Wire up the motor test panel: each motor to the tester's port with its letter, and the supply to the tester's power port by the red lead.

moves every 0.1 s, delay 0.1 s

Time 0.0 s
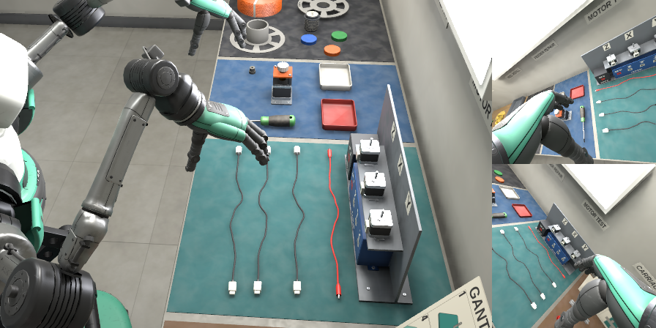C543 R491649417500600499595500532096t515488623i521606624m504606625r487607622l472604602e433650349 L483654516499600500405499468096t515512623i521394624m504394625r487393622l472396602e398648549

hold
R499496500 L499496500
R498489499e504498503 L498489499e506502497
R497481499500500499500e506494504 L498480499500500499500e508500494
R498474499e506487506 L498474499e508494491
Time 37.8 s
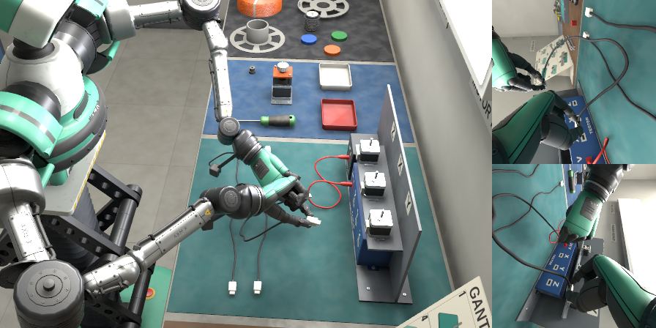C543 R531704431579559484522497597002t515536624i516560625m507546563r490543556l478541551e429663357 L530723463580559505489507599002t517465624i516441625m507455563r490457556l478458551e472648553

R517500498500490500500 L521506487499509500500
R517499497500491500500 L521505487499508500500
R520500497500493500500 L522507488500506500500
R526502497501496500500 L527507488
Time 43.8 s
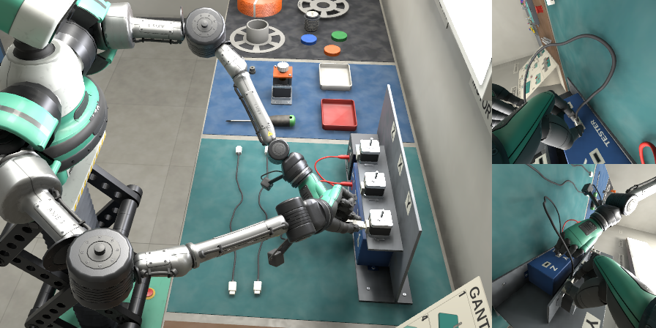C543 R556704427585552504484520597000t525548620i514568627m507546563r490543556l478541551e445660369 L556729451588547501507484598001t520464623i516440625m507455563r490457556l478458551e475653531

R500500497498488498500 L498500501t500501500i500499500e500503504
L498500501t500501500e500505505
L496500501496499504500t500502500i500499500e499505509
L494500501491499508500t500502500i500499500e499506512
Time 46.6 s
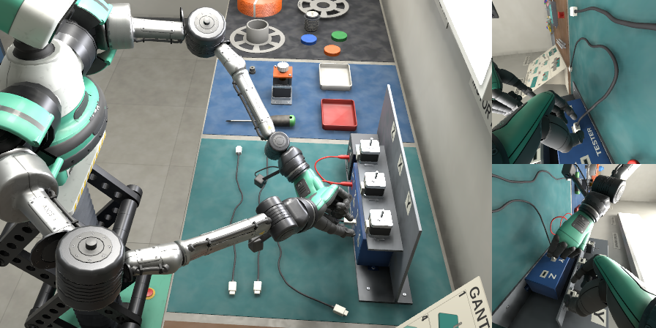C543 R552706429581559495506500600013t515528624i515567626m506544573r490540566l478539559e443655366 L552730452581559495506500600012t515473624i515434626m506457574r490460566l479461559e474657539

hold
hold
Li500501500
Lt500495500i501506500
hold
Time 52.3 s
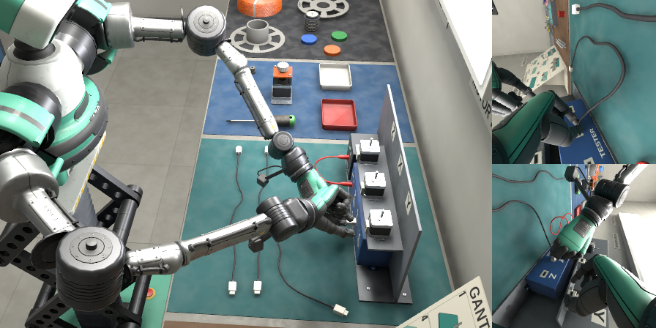C543 R552706429581559495506500600013t515528624i515567626m506544574r490540566l478539559e443655366 L553729450580560495507498600000t517463624i517449625m507455563r490457556l478458551e475654535

Lt501474489i504523488m500499499r500500499l500499499
Lt500482493i503516493
Lt499488496i502511496l501500500
Lt499492498i501507498m500501502r500501502l501501502
L499500499m500502504r500501503l501502503
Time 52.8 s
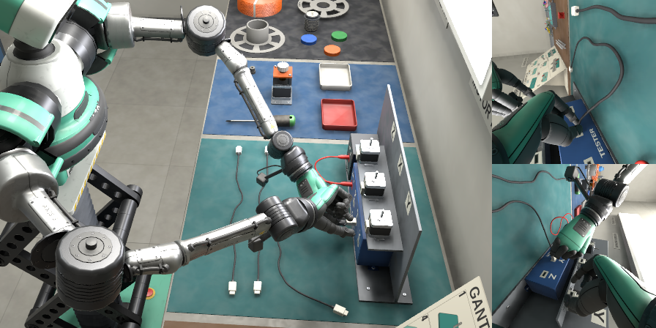C543 R551706429581559495506500600013t515528624i515567626m506544574r490540566l478539559e443655366 L553729451580560495508498600000t517463624i517448625m507454562r490457555l478458550e475655536

Lm500501505r500501504l501501503
Li501508497r500501503
Lm500500502l500500502
hold
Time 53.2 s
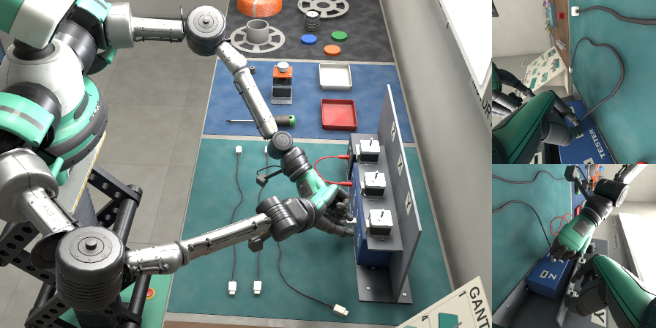C543 R551706429581559495506500600013t515528624i515567626m506544574r490540566l478539559e443655366 L552729450580560495508498600000t516464625i517449626m507456567r490458560l479459554e475655536

hold
R498505492500503500500t500499500 L499500500t500491497i501505498m500500501r500500501l501501501
R496511483500506500500 L498500500t499499498i499497500m500500503r500500502l501501502
R494516475500509500500t500499500 Lt499507499i498487500m500500505l501502503
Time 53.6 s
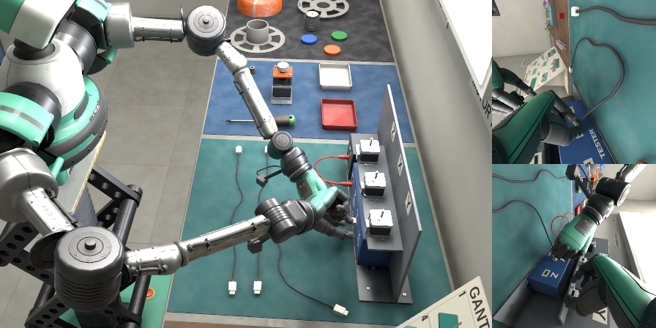C543 R551709426580559492510501599014t515527624i515567626m506544574r490541566l478539559e442655364 L552729451580560495508498600000t516464625i517448626m507456569r490459561l479460556e475655536

R493519473500511500500e488504491 L497499499t499510500i498485500m500500505r500500502l500501504
R492521472500512500500e483523490 Lt500509500m500500502r500500502l500500502
R491528468500515500500 L499499500t500505500m500500502r500500502
R492533463500518500500 L498499501t500501500i500498500r500500502l500500501
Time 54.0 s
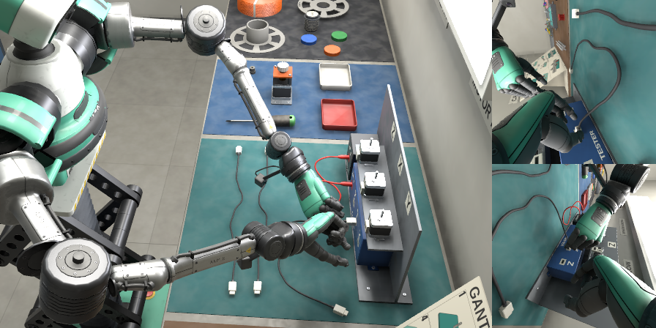C543 R548716416578559481524500597014t515527624i515567626m506544574r490541566l478539559e438658362 L551729450580560495508498600014t515473624i515434625m507456573r490459564l479461559e475654536

R493533467500516500500 L494498501
R495529476500512499500 L489494503500499500500r500501501
R497523487499507499500 L477489510500496500500
R498518494 L467485517500492500500
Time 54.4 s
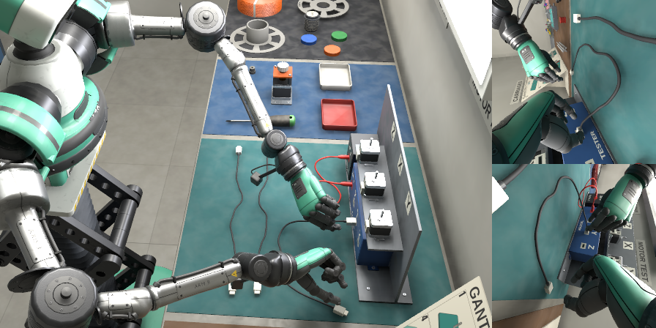C543 R545729403573559466543500590014t515527624i515567626m506544574r490540566l478539559e430672360 L548728451580560496507498600014t515474624i515433625m507456575r490459566l479461560e475653538

R500509498 L466485522500487500500e496479522
L471489524500482500500e496483516
R500500500 L476493525500480500500e497489511
L480497525500479500500
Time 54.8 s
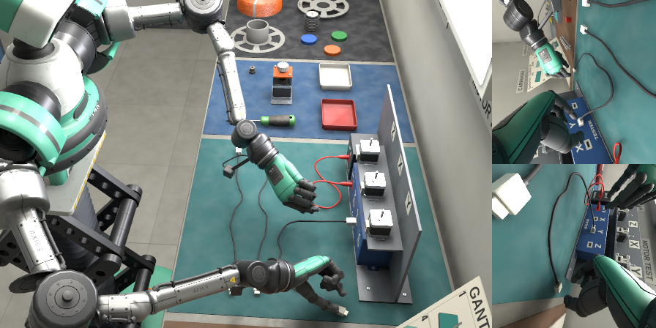C543 R545733402573559464544500590014t515527624i515567626m506544574r490540566l478539559e429676361 L534722462579560514484499599014t515474624i515433625m507456575r490460566l479461560e473645548

L484498525500479500500
L485498525500479500500
L487499525500479500500
L488500524500479499500e501502497
